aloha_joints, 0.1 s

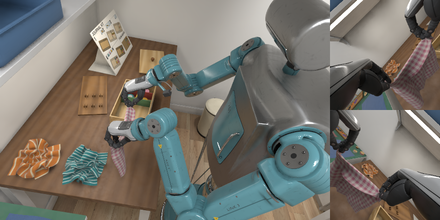R joints 38 13 -35 121 8 -103 35, 481 -93 277, 14 2 -99, 99 10 14, 0, tips 16 45 122, 22 55 124, 4 53 123. L joints 36 13 -31 121 11 -100 28, 484 99 272, 13 -2 -99, -97 19 -13, 0, tips 12 -45 122, 23 -53 125, 4 -51 123. Torso joints 401. Base. Camera 377 501 853, -4 -72 -70, -99 -8 14
[0.631, 0.225, -0.549, 2.107, 0.197, -1.741, 0.487, 0.00, 0.012, -0.045, 0.122, 0.023, -0.053, 0.125, 0.004, -0.051, 0.123, 0.663, 0.221, -0.611, 2.118, 0.138, -1.793, 0.607, 0.00, 0.016, 0.045, 0.122, 0.022, 0.055, 0.124, 0.004, 0.053, 0.123, 0.401, 0.000, 0.000, 0.000]

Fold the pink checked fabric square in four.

[0.633, 0.225, -0.548, 2.091, 0.198, -1.727, 0.482, 0.00, 0.017, -0.063, 0.113, 0.019, -0.038, 0.118, 0.005, -0.047, 0.121, 0.663, 0.222, -0.609, 2.103, 0.138, -1.778, 0.604, 0.00, 0.018, 0.061, 0.114, 0.020, 0.042, 0.118, 0.004, 0.049, 0.121, 0.401, 0.000, 0.000, 0.000]
